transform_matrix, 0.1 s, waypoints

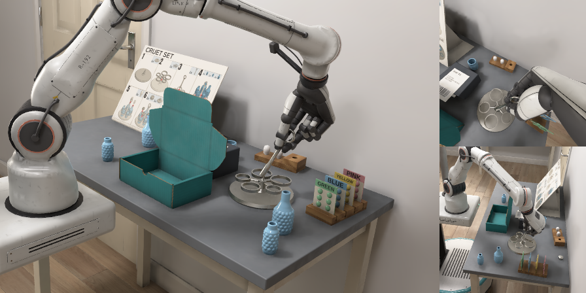R 571 -289 952, -32 26 -91, 95 8 -31, 0, tips 22 56 176, 34 72 179, 9 74 178, -14 61 79, -32 59 72. Base. Camera -476 -986 1388, 71 62 -35, 68 -73 8
matrix: 0.009 0.947 -0.321 0.571 0.963 0.078 0.256 -0.289 0.268 -0.312 -0.912 0.952; gripper: 0.000; thumb: 0.022 0.056 0.176; index: 0.034 0.072 0.179; middle: 0.009 0.074 0.178; ring: -0.014 0.061 0.079; little: -0.032 0.059 0.072
base: 0.000 0.000 0.000

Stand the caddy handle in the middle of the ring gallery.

matrix: 0.004 0.947 -0.320 0.572 0.963 0.083 0.258 -0.288 0.271 -0.309 -0.912 0.947; thumb: 0.022 0.062 0.175; index: 0.032 0.068 0.178; middle: 0.009 0.071 0.177; ring: -0.014 0.061 0.080; little: -0.031 0.059 0.072
